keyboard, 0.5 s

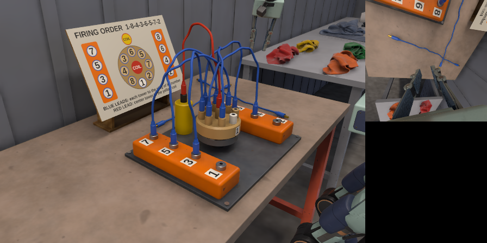R 288 254 1161, -2 94 35, -97 -10 20, 32. Base. Camera 1311, 0 45 89, 100 0 0

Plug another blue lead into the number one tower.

> d8 f36 w55 i16 e10 l6
